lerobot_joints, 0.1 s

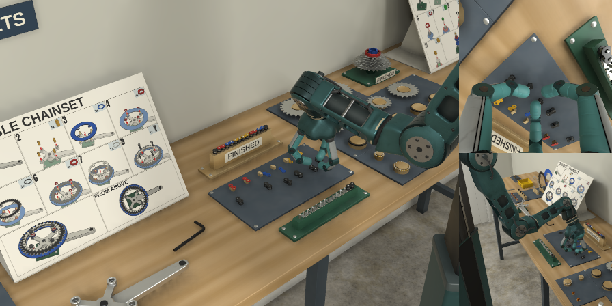R joints -56 13 89 -39 -93 -104, 351 283 26, -1 1 -100, -91 42 1, 22, tips 0 -20 136, 17 10 137, -17 10 137. Torso joints 795. Base. Camera -808 364 843, 82 9 -56, 9 -100 -3
{"j1.pos": -56.2, "j2.pos": 13.0, "j3.pos": 88.8, "j4.pos": -38.9, "j5.pos": -93.4, "j6.pos": -104.0, "grip.pos": 15, "thumb_x.pos": 0.0, "thumb_y.pos": -19.6, "thumb_z.pos": 136.4, "index_x.pos": 16.7, "index_y.pos": 9.7, "index_z.pos": 136.8, "middle_x.pos": -16.7, "middle_y.pos": 9.7, "middle_z.pos": 136.8, "t1.pos": 794.9, "forward.pos": 0.0, "left.pos": 0.0, "turn_left.pos": 0.0}

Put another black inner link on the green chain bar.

{"j1.pos": -52.1, "j2.pos": 19.0, "j3.pos": 78.2, "j4.pos": -40.4, "j5.pos": -95.8, "j6.pos": -94.0, "grip.pos": 15, "thumb_x.pos": 0.0, "thumb_y.pos": -20.1, "thumb_z.pos": 137.2, "index_x.pos": 16.5, "index_y.pos": 9.4, "index_z.pos": 136.7, "middle_x.pos": -16.8, "middle_y.pos": 10.0, "middle_z.pos": 136.8, "t1.pos": 794.9, "forward.pos": -0.3, "left.pos": 0.0, "turn_left.pos": 0.0}
